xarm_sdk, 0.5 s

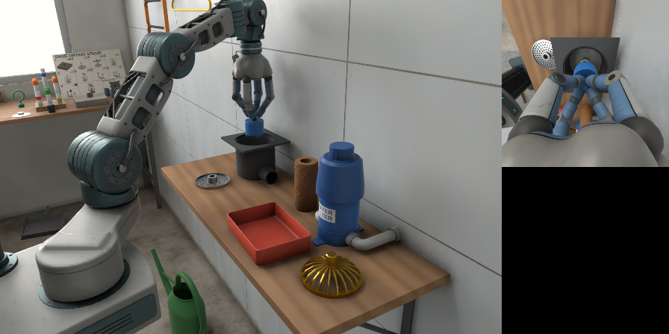R 638 177 192, 0 0 -100, 51 -86 0, 9, tips 0 -13 158, 14 0 157, 0 14 158, -14 0 157. Base. Camera -103 -670 484, 60 70 -38, 75 -66 -4
arm.set_servo_cartesian([638.3, 176.6, 192.4, 179.8, 0.0, 30.9])
arm.set_gripper_position(46)
arm.move_thumb(0.0, -13.3, 157.7)
arm.move_index(14.4, 0.0, 156.9)
arm.move_middle(0.0, 14.3, 158.1)
arm.move_ring(-13.6, 0.0, 157.5)
base.move(0.0, 0.0, 0.0)

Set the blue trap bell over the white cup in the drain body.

arm.set_servo_cartesian([637.8, 176.9, 154.2, 179.8, 0.0, 30.9])
arm.set_gripper_position(0)
arm.move_thumb(0.0, -4.3, 153.0)
arm.move_index(3.6, 0.0, 151.7)
arm.move_middle(0.0, -0.4, 150.2)
arm.move_ring(-0.9, 0.0, 150.6)
base.move(0.1, 0.0, 0.0)
